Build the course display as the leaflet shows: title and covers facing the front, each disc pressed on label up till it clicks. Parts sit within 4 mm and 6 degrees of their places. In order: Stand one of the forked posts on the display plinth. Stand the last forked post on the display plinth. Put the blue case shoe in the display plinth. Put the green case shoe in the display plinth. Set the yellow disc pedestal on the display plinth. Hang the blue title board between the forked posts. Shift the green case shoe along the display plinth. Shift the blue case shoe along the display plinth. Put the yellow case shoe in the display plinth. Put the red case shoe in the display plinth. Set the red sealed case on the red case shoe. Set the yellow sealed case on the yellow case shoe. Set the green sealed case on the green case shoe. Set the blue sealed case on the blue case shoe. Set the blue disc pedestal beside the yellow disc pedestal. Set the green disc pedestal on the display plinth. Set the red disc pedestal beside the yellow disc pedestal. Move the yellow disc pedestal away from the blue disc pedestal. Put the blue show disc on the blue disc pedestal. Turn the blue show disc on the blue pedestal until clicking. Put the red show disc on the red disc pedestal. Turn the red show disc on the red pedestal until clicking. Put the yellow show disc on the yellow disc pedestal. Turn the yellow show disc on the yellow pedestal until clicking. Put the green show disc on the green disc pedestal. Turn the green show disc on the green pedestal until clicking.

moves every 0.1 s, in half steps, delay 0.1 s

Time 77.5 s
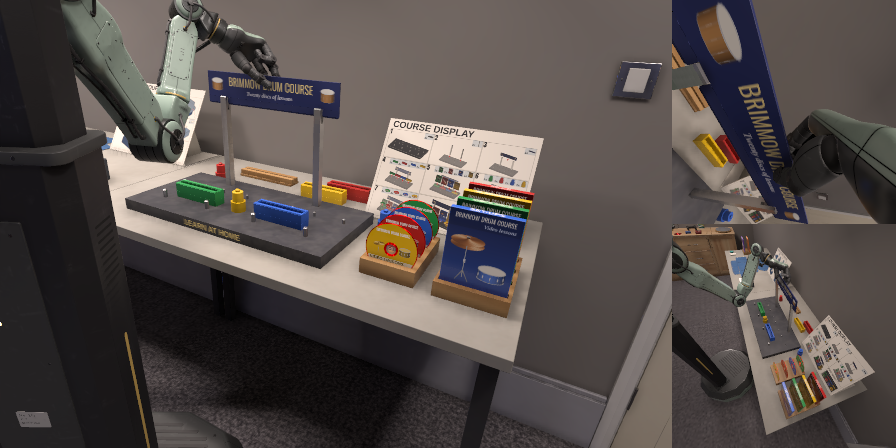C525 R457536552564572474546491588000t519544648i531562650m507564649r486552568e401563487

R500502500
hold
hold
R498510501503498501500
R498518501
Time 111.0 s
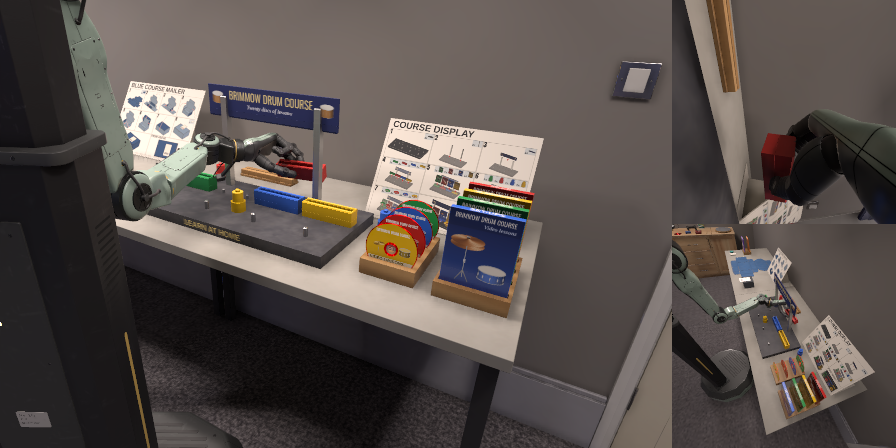C525 R468594552589546493528459587031t519531649i531579650m508582650r486551567e394581442

R386480453491500500500
R388482462490504502500
R394488472487508506500
R407496490484512508500
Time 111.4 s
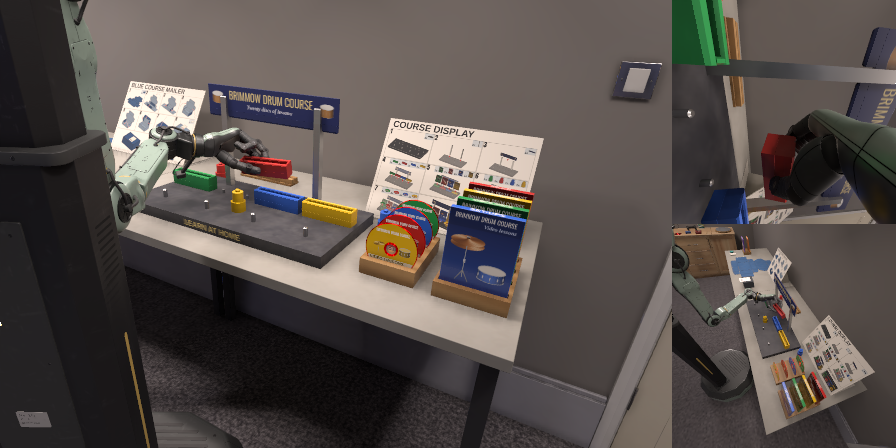C525 R444590543588546490529464589031t519531649i531579650m508582650r486551567e391582435

R427508509483516510500
R445522523484518512500
R461538529484518512500
R474548525486514509500
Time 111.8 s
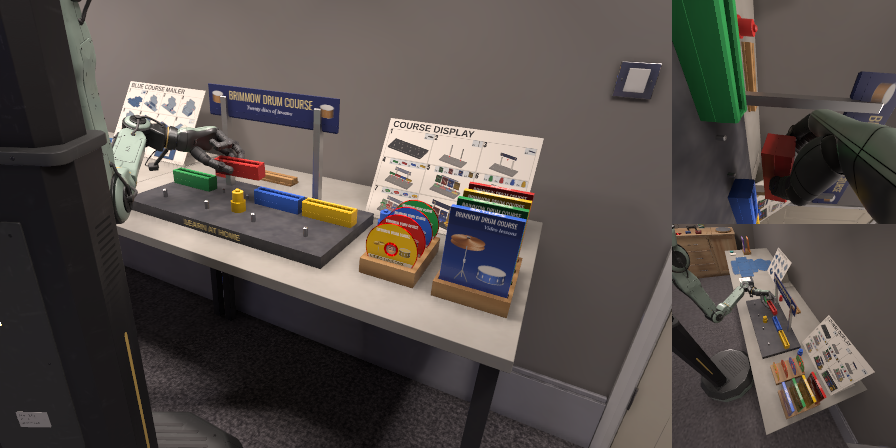C525 R429593544582551475541477588031t519530649i531579650m508582650r486551567e387580449

R487548515494508505500
R494538505
R498524501
R500510500501500502500
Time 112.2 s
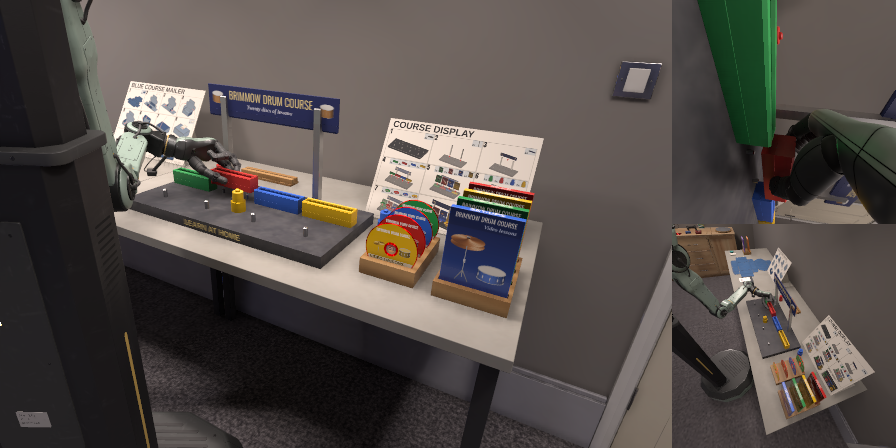C525 R426603547580552468546482587031t519531649i531579650m508582650r486551567e386579453

hold
R500500500
hold
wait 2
R501502502497500499500
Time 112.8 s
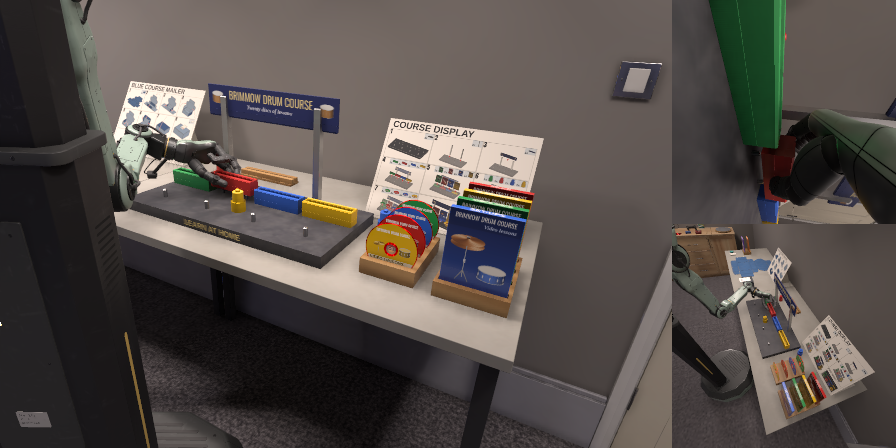C525 R426603547579552468546483587031t519531649i531579650m508582650r486551567e386579453

R502506504495500498500
R502512504
R501520502
R500522500
